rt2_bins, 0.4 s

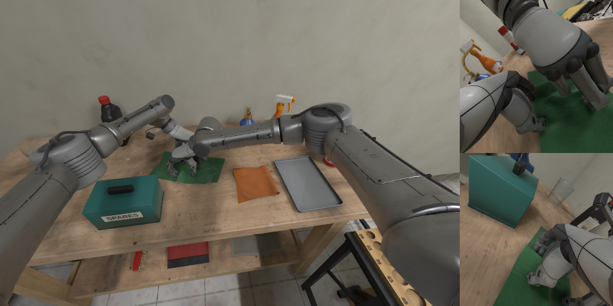R 651 101 176, 0 2 -100, 21 98 2, 49, tips 14 20 134, 25 85 135, 7 85 135, -11 43 69. L 750 79 176, 0 -2 -100, 20 98 -2, 48, tips 14 -20 133, 25 -85 135, 7 -85 134, -11 -43 69. Base. Head -8 42. Camera 139 -11 734, 73 -10 -67, -14 -99 0

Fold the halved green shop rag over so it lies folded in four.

0 128 128 128 128 128 128 207 130 135 126 128 120 127 128 120 127 128 128 125 128 128 128 128 128 128 207 129 122 127 128 136 127 128 135 128 128 127 125 128 128 128 128 128
